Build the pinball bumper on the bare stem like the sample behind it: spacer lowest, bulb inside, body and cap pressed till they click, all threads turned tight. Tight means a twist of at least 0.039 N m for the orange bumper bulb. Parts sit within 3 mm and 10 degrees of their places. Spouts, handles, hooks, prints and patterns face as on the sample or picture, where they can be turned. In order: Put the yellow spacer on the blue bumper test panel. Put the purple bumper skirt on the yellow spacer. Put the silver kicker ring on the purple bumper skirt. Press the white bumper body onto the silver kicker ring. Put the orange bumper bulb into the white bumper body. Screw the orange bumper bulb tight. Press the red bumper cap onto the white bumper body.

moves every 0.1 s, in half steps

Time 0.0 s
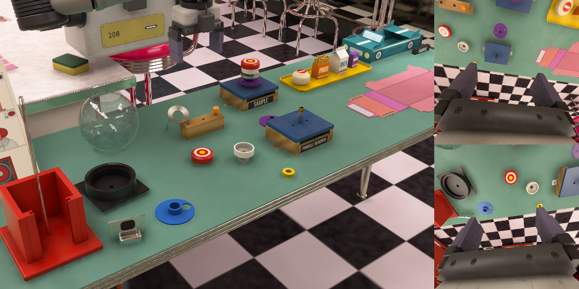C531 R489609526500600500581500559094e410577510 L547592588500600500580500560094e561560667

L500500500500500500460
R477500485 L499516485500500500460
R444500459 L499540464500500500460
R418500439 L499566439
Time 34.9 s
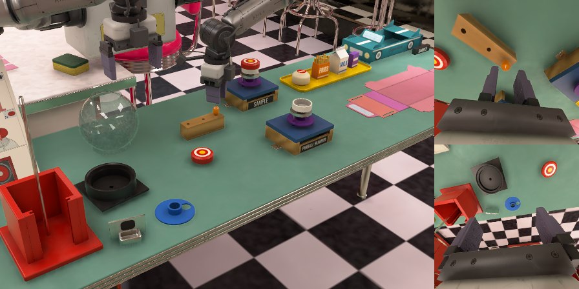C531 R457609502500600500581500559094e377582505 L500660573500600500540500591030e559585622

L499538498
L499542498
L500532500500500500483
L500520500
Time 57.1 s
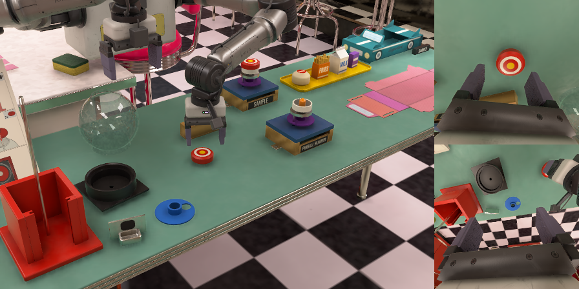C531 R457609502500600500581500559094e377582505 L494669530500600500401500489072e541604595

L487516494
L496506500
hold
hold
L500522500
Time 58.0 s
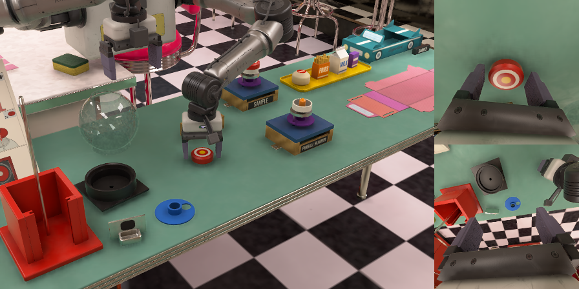C531 R457609502500600500581500559094e377582505 L492679530500600500401500489072e538610593

L500512500
hold
hold
hold
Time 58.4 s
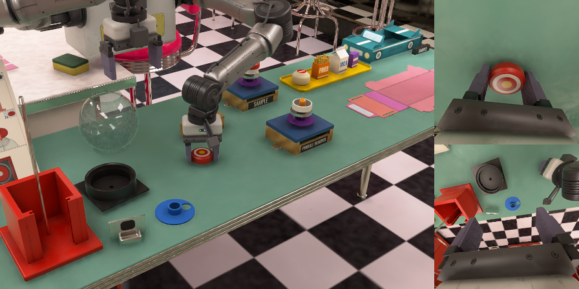C531 R457609502500600500581500559094e377582505 L492681530500600500401500489057e538611593

hold
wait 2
L508474504
L518448508e517464513
Re500500500 L545436518e535454530
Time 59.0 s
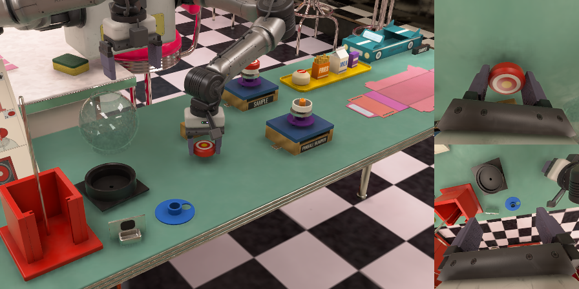C531 R457609502500600500581500559094e377582505 L494674531500600499401500489057e540608594

L571442529e549460546
L587446538e559464561
L587448540
L587452538
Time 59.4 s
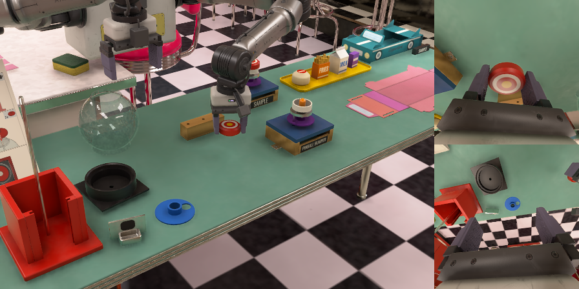C531 R457609502500600500581500559094e377582505 L512663538500600499401500489057e551600605

L587454538
L587454538
L589454540e537472565
L589454540
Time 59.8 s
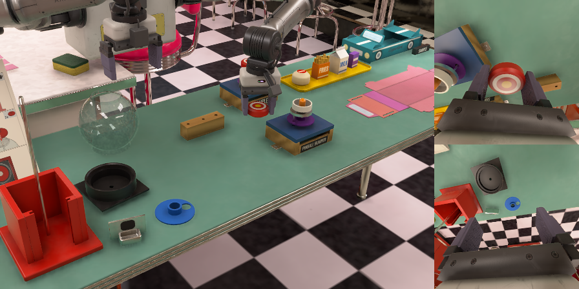C531 R457609502500600500581500559094e377582505 L530654546500600500401500489057e560596619

L589454540
L589458540
L589464540
L587476538e519488557
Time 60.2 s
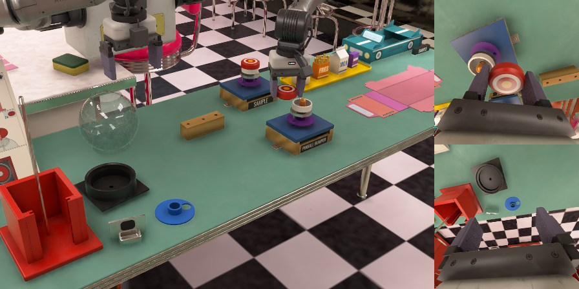C531 R457609502500600500581500559094e377582505 L546646554500600500401500489057e566593633

L578490533
L553510523
L528524511
L510522503
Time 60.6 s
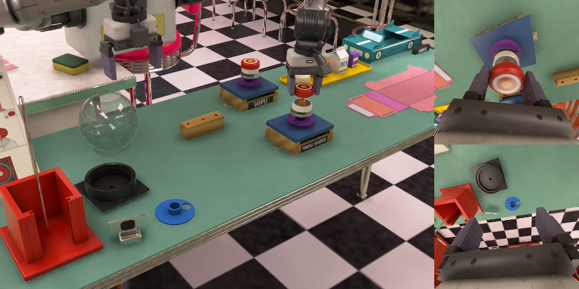C531 R457609502500600500581500559094e377582505 L558648559500600500401500489057e568593639

hold
L500500500
hold
hold
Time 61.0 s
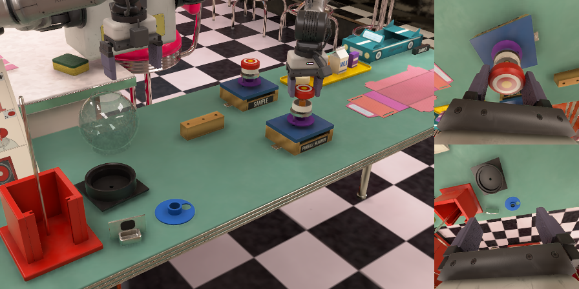C531 R457609502500600500581500559094e377582505 L558648559500600500401500489057e568594640

L500506500
L499514498
L500520500
L500520500
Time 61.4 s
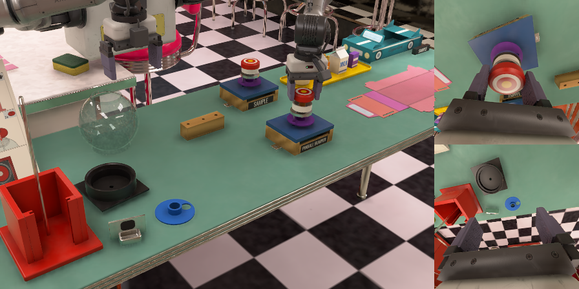C531 R457609502500600500581500559094e377582505 L558651559500600500401500489057e568595639

L500516500
L500514500
L500512500
L500514500
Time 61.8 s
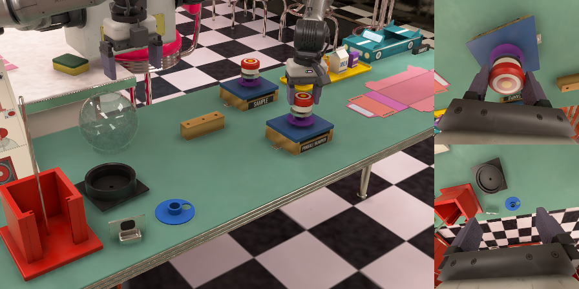C531 R457609502500600500581500559094e377582505 L558654559500600500401500489057e568597639

L500514500
L500518500
L500524500
L500530500
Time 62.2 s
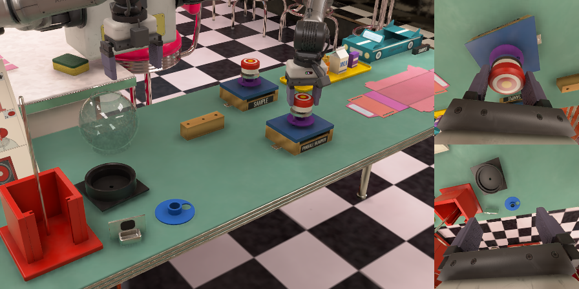C531 R457609502500600500581500559094e377582505 L558655559500600500401500489057e568597639

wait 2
L500522500500500500507
L500514500
L500506500
L500500500e499494498
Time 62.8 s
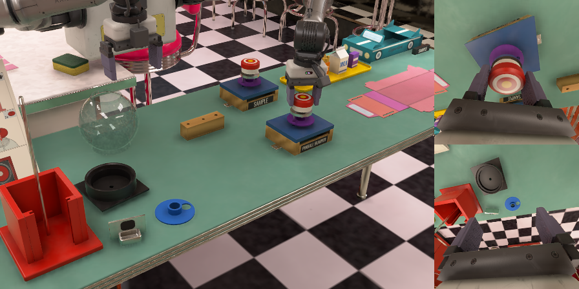C531 R457609502500600500581500559094e377582505 L558655559500600500401500489057e568598639

L500498500e499490496
hold
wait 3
L500498500500500500510
L500498500500500500509
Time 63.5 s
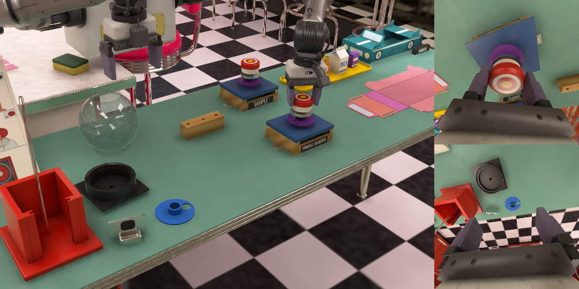C531 R457609502500600500581500559094e377582505 L558655559500600500401500489057e568596639

hold
hold
hold
hold
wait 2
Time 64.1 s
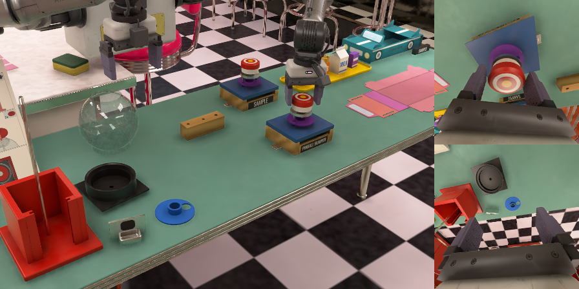C531 R457609502500600500581500559094e377582505 L558654559500600500401500489066e568596639

L500472500
L498442501
L491416505
L481408511
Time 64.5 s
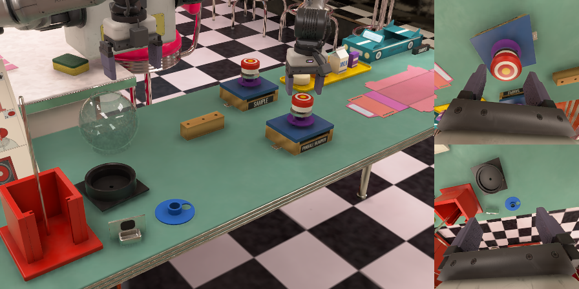C531 R457609502500600500581500559094e377582505 L557644559500600500401500489066e568592640

L467410521e495452517
L458420526
L464442524
L474460516
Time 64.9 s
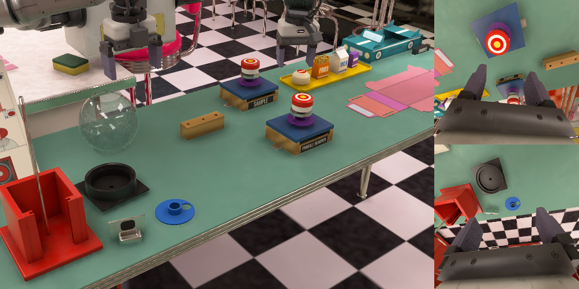C531 R457609502500600500581500559094e377582505 L550628564500600500401500489066e567584644

L486482507
L494494502
hold
hold
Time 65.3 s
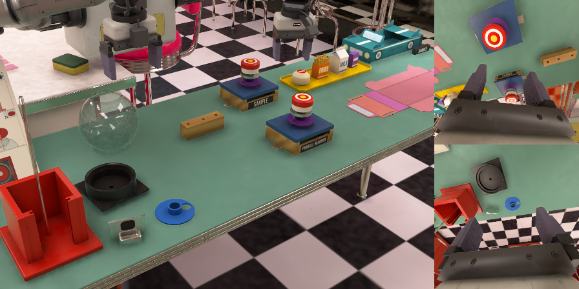C531 R457609502500600500581500559094e377582505 L548626565500600500401500489066e567583644

hold
hold
hold
hold
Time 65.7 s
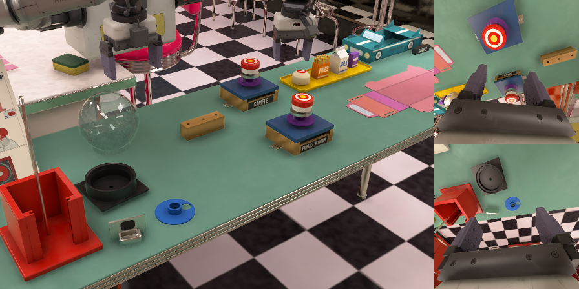C531 R457609502500600500581500559094e377582505 L548626565500600500401500489066e567583644

hold
hold
hold
hold
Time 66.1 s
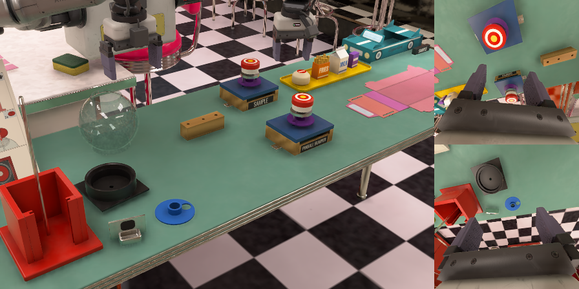C531 R457609502500600500581500559094e377582505 L548626565500600500401500489066e567583644

done
